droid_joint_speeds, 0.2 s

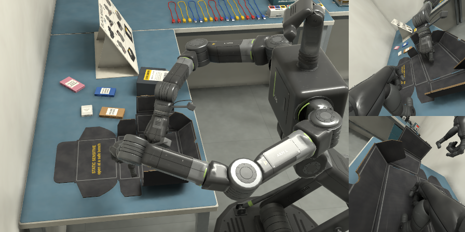R joints 77 31 -79 94 76 -55 -4, 503 -17 -1, 1 0 -100, 43 90 1, 29, tips 15 16 107, 16 78 107, 6 44 74, -10 40 66, -21 40 59. L joints 89 31 -66 54 108 -80 -56, 619 178 135, 2 -8 -100, -24 97 -9, 29, tips 16 -16 107, 16 -77 107, 6 -44 73, -10 -41 64, -21 -39 57. Torso joints 247. Base. Camera 615 1183 1175, -10 -76 -64, -99 12 1

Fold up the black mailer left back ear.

[0.00, 0.00, 0.00, 0.00, 0.00, 0.00, 0.00, 0.68, 0.000, 0.000, 0.000, 0.000, 0.000, 0.000, 0.000, 0.000, 0.000, 0.000, 0.000, 0.000, 0.000, 0.000, 0.000, -0.33, -0.14, 0.05, -0.32, -0.09, 0.19, -0.39, 0.71, 0.000, 0.000, 0.000, 0.000, 0.000, 0.000, 0.000, 0.000, 0.000, 0.000, 0.001, 0.007, -0.003, 0.001, 0.008, 0.000, 0.000, 0.000, 0.00]
